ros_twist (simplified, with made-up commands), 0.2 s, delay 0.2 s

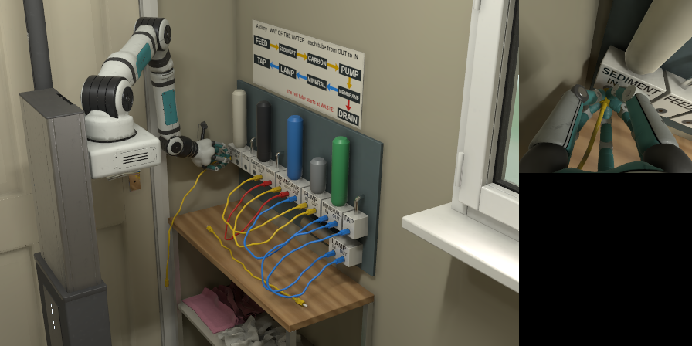R 597 335 1003, 89 12 -45, -15 -84 -52, 9, tips 0 -13 146, 13 -4 146, 7 9 145, -6 11 145, -14 -3 146. Base. Camera -579 -1834 1956, 48 79 -38, 85 -52 -1

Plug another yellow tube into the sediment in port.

twist: {linear: {x: 0.007, y: 0.001, z: -0.003}, angular: {x: 0.00, y: -0.01, z: 0.00}}
gripper: {position: 0.031}
thumb: {thumb_x: 0.000, thumb_y: 0.000, thumb_z: 0.000}
index: {index_x: 0.000, index_y: 0.000, index_z: 0.000}
middle: {middle_x: 0.007, middle_y: -0.003, middle_z: -0.001}
ring: {ring_x: 0.007, ring_y: 0.005, ring_z: -0.005}
little: {little_x: -0.006, little_y: 0.010, little_z: 0.000}
cmd_vel: {linear: {x: -0.002, y: 0.000}, angular: {z: 0.00}}
